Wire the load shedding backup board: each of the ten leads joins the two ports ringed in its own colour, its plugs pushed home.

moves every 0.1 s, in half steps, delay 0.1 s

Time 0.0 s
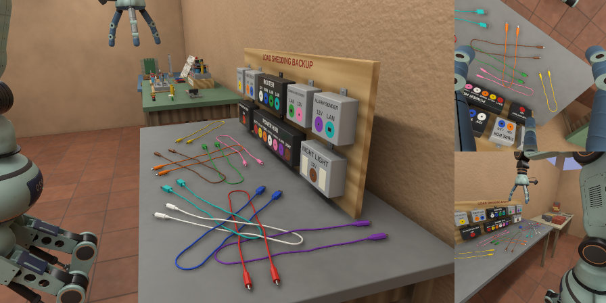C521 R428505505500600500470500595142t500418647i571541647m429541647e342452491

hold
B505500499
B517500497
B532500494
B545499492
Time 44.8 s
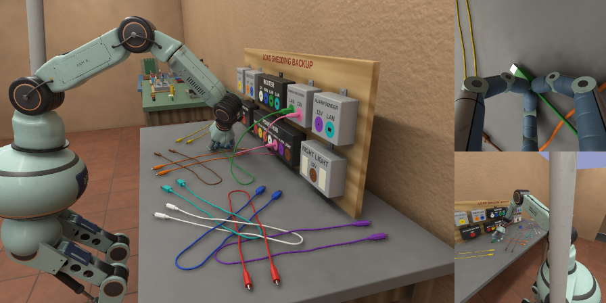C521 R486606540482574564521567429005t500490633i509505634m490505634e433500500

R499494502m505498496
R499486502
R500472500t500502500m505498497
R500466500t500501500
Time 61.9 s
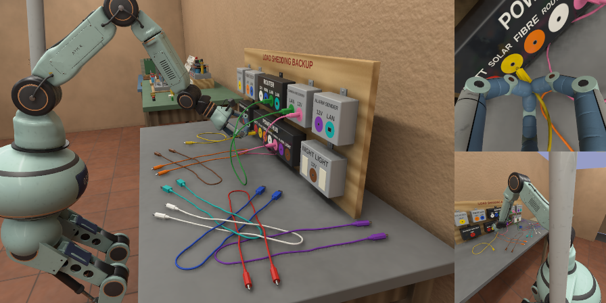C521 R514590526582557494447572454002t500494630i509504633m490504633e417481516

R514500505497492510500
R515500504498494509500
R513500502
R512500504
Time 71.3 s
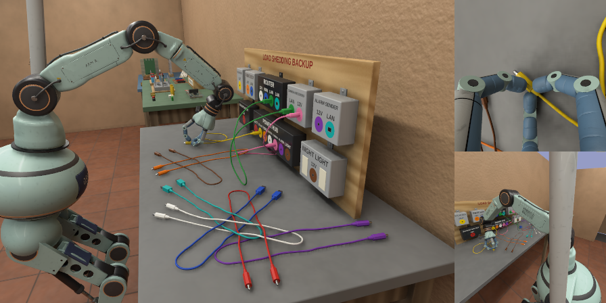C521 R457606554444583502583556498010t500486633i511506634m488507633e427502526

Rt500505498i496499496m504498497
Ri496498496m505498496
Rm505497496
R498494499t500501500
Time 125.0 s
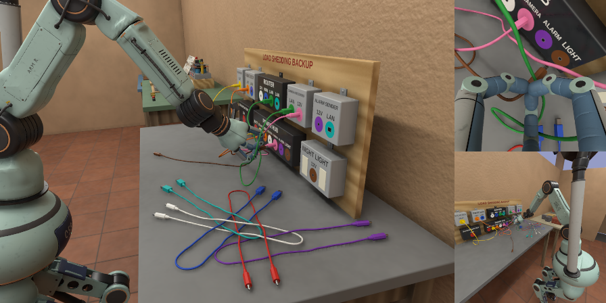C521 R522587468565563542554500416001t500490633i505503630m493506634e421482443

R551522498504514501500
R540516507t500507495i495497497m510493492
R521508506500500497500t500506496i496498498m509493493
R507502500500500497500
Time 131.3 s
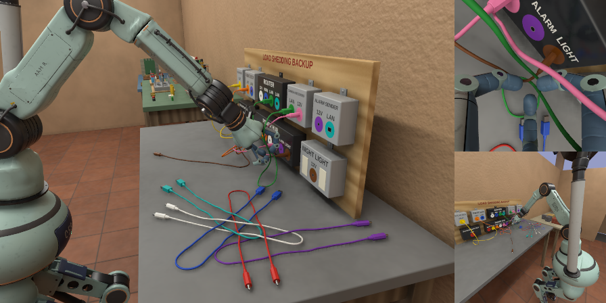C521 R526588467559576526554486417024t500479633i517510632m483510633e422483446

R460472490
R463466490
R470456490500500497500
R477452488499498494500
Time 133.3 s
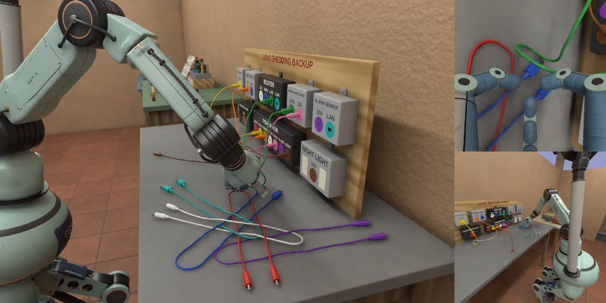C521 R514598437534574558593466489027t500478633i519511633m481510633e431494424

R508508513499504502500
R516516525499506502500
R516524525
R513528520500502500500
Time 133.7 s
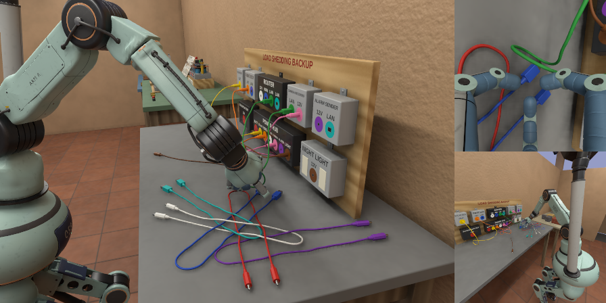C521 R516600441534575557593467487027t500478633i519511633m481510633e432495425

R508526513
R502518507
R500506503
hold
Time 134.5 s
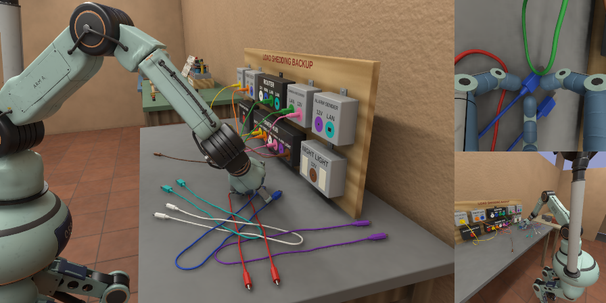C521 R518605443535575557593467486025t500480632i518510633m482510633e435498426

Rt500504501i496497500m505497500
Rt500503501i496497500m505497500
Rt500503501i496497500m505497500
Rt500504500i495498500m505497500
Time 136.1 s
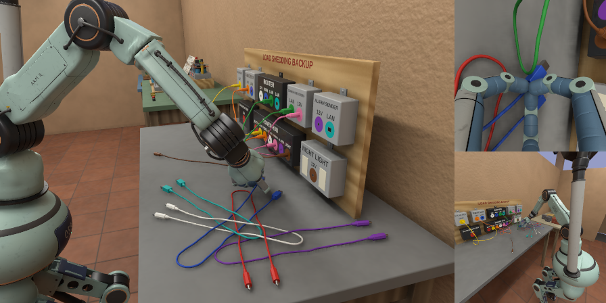C521 R518599443535575557593467486002t500489633i506503631m492506634e433495427

hold
R498476503500502497500t500505496i496498497m508494494
R492454507499504494500t500506496i495497496m509494493
R478442523500508493500
R462440544502514494500
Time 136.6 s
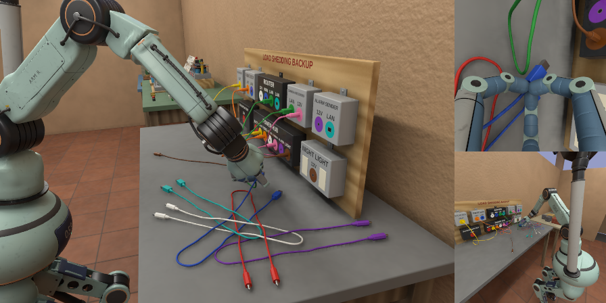C521 R517594444537574556592465485001t500489633i506503631m493506634e430491428

R451442563504524495500
R445444574505528494500
R450444580505530494500
R461440586504532495500
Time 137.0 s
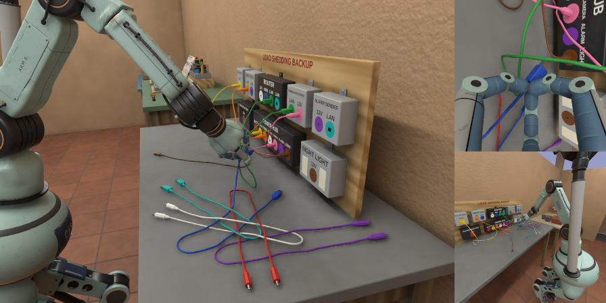C521 R508581456550570551587461470001t500489633i506502631m493506634e414477436

R473436590504534495500
R484432592505532494500
R490432597505532496500
R497432598504532498500
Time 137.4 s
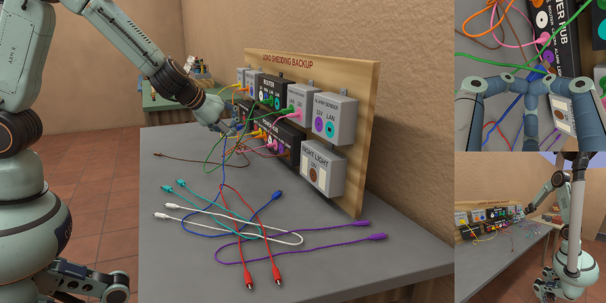C521 R502566478565566536573458446001t500489633i506502631m493506634e394466446

R507438598503530502500
R517446598505530506500
R527464588504528511500
R533484577503524512500t500507496i495498497m509493493
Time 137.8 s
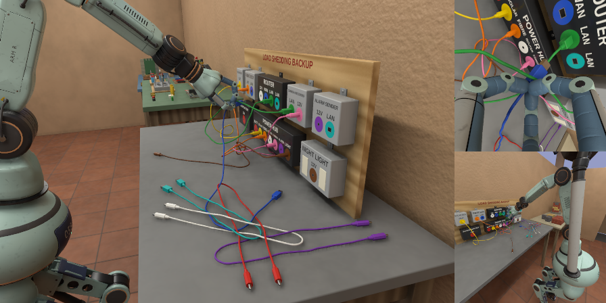C521 R504553499570568522559462429001t500489633i506502631m493506634e394467451

R539500561504520511500t500507495i494497496m510492492
R545512546504514505500t500508494i493497495m511492490
R545514526502506501500t500507495i493497496m510492491
R538512513501502498500t500506496i495498497m509493493
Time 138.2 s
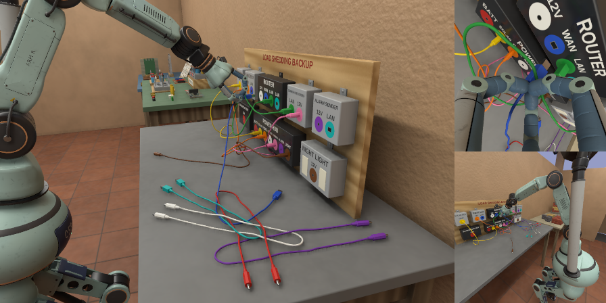C521 R512553511568572515552467421001t500490633i505502631m493506634e402472458

R522508504
R507502500
hold
hold
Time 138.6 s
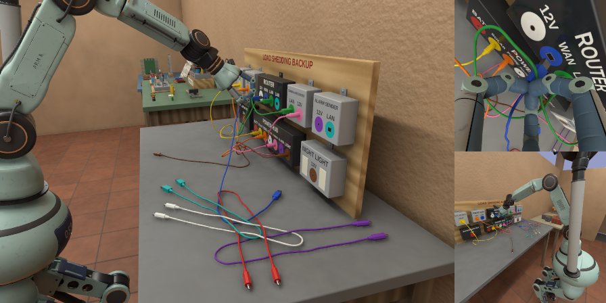C521 R517555512568572514551467420001t500490633i505502631m493506634e406475461

hold
hold
hold
R500500500500502500500
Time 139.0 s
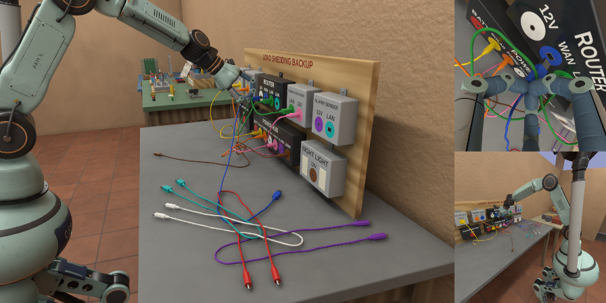C521 R517555512568571514551467420001t500490633i505502631m493506634e406475460

hold
hold
hold
hold
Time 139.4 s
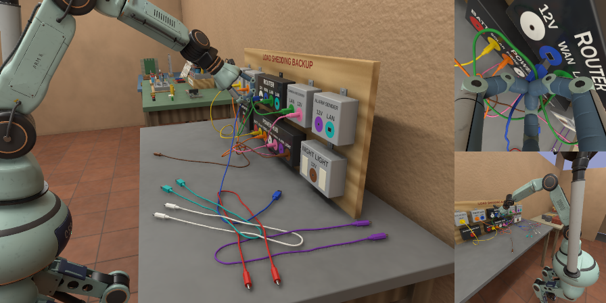C521 R517555512569571514550467420001t500490633i505502631m493506634e406475461

R502500501498504506500
R503500502496508509500
R505500504496510512500
R505500504497510510500
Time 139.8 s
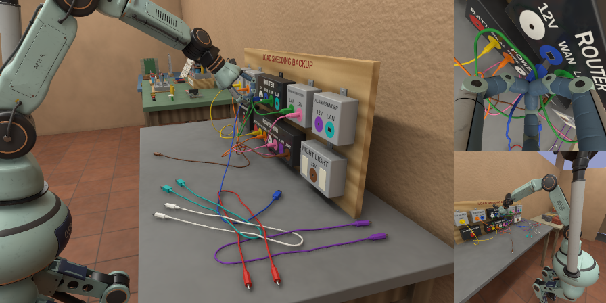C521 R517555512566574511549468419001t500490633i505502631m493506634e407476462

R502500504498506506500
hold
hold
hold
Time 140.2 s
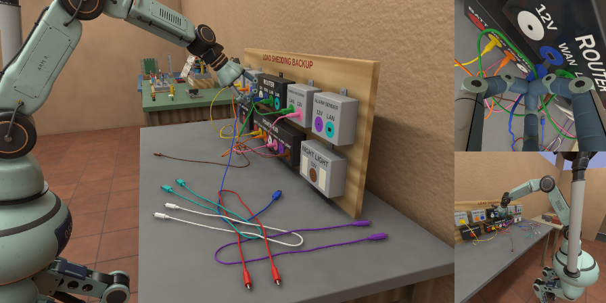C521 R518555513563578507547469417001t500490633i505502631m493506634e409478463

hold
hold
R504500501500502500500
R509500502
R510500503
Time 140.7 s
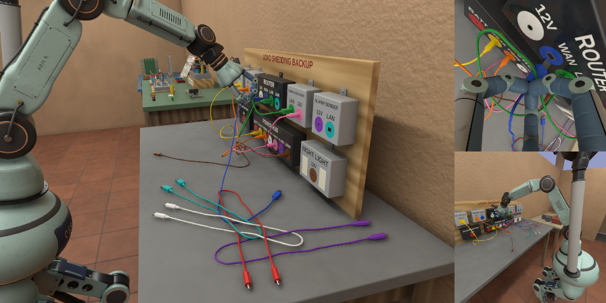C521 R518555513563578506546469417001t500490633i505502631m493506634e410478464

R510500503
R510500503
R509500502
R509500502
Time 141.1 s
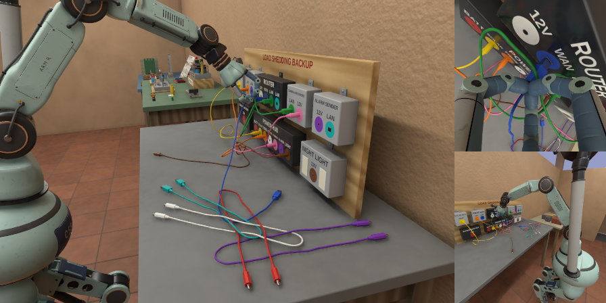C521 R520556514563578506546469417001t500490633i505502631m493506634e411479465

R509500502t500507496i494498497m509493492
R508500503t500508495i493497496m510492491
Rt500508494i492497495m511492490
Rt500509494m512491490
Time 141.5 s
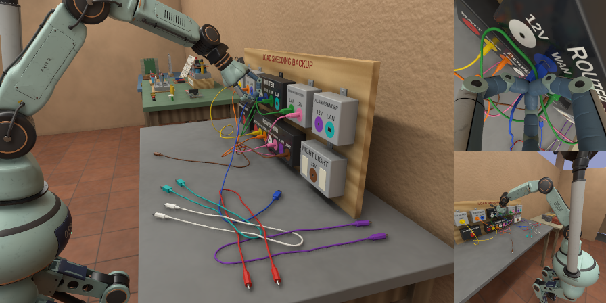C521 R521556514563578506546469417001t500490633i505502631m493506634e412480465

R503500500
hold
R509500502
R513500502501500498500
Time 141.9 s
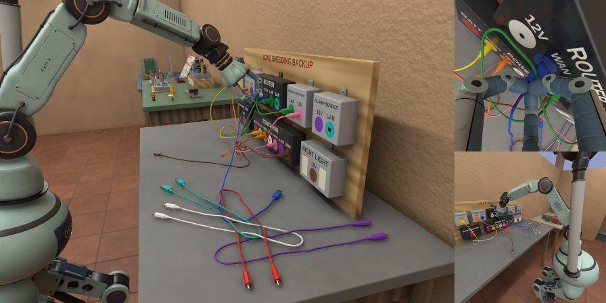C521 R521555514563578506546469417001t500490633i505502631m493506634e412480465

R516500505
R518500506
R521502506
R520502503
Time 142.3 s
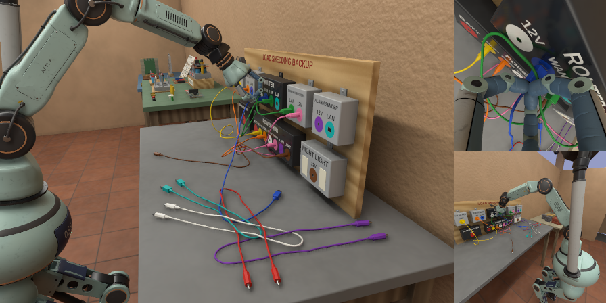C521 R523555514563577506546469417001t500490633i505502630m492505635e413481466

hold
R519500504
hold
hold
R510502503t500508495i494498496m511493491
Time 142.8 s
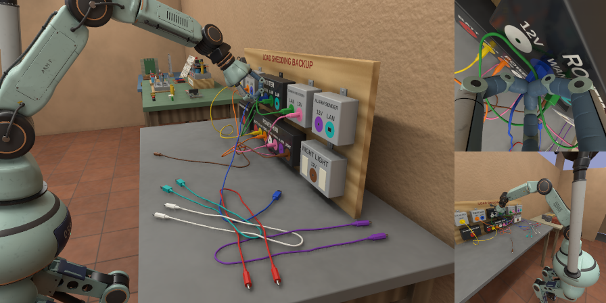C521 R523555514563578506546469417001t500489633i505502630m492505634e414482466

R503502500t500500497i502502499m502498494
R498502499t500492499i511507502m493503498
R494500498t500490500i513509503m489505499
R490494497t500490501i513508503m489506500
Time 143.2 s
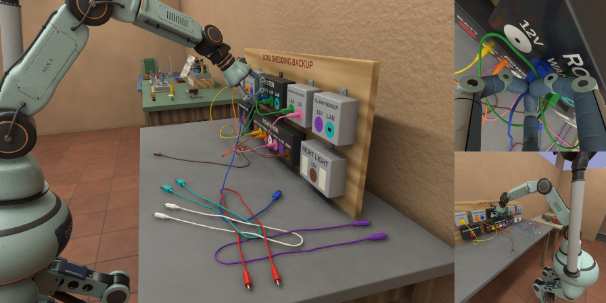C521 R523556514563577506546469417009t500485632i509505630m490506632e413481465

R488488496t500495501i508505502m493504501
R485480496t500499500i503502500m498501500
R484472495
R482458494502500497500i499500500
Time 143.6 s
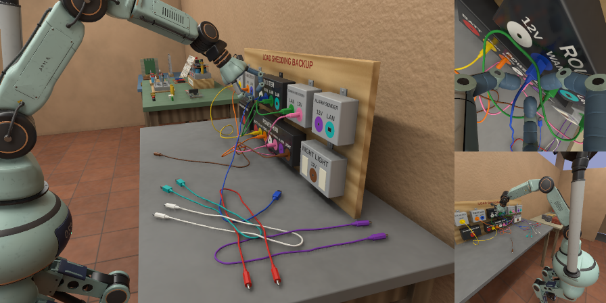C521 R520552513563577506546469417027t500478633i519511632m481511632e410479464

R482452491504498495500
R480462473503494490500
R480482450499492484500
R478508429496488485500
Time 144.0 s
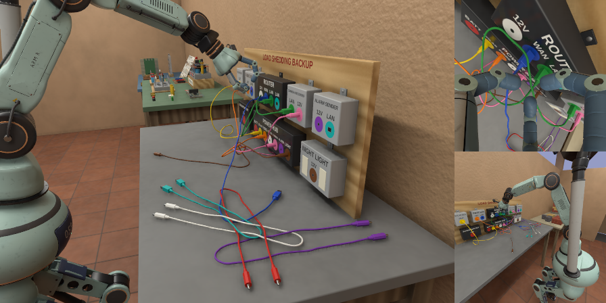C521 R516544509568573510546468417026t500479632i518511633m482510632e404473459

R475530416494482485500
R472540404494478485500
R470540400494476488500
R470540396496474492500
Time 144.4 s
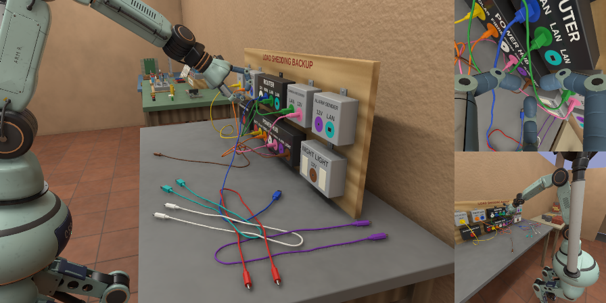C521 R510550487574564519555458428026t500479632i518511633m482510632e393466448

R474538394496474495500
R483544392494472498500
R487552393495470504500
R499558397495468506500
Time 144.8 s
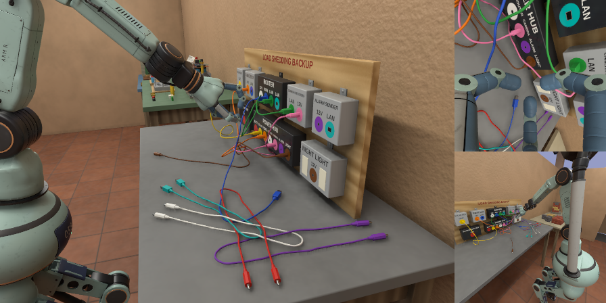C521 R505560464570564533568455443026t500479632i518511633m482510632e393465442

R510562400496468509500
R525564406496470509500
R537564410497470510500
R546562417497470510500
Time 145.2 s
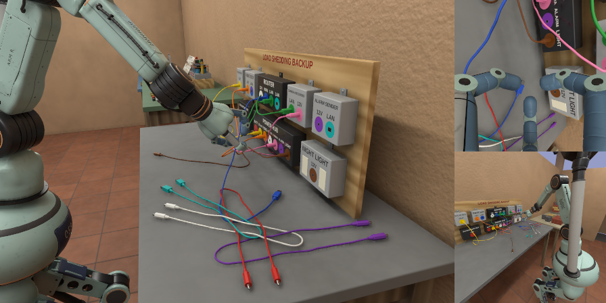C521 R508572445558568545581458459026t500479632i518511633m482510632e405471437

R551560425497472508500
R549560437498474506500
R546556452498478506500
R540554470498482506500
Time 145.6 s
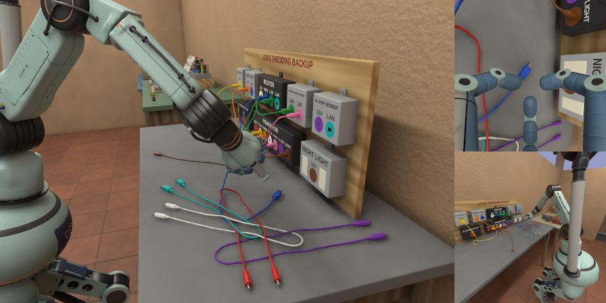C521 R518585430542572554590463478026t500479632i518511633m482510632e424486424

R532554484498486506500
R525546504499490502500
R518534516500494500500
R510520513
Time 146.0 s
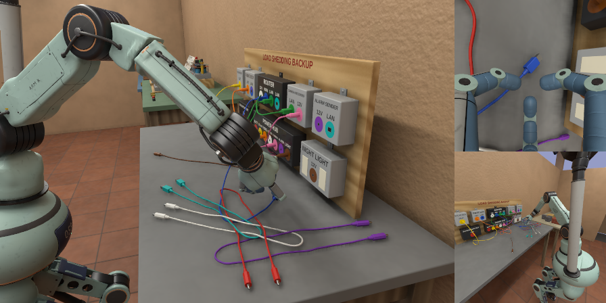C521 R524597429534574558594467489026t500479632i518511633m482510632e436501419

hold
R500500500500500500500
hold
R500500503500498500500
R508508513500494500500
